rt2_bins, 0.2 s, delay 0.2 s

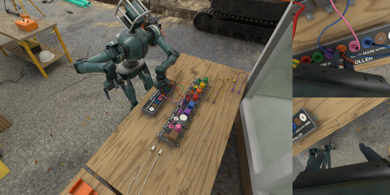R 398 -442 236, 0 0 -100, 0 -100 0, 110. L 494 -100 71, 15 -2 -99, -24 -97 -2, 14. Base. Camera 1105 -741 988, -53 41 -74, 65 76 -4

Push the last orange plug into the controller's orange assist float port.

0 128 128 128 128 128 128 0 128 128 124 128 127 128 255 128 128 128
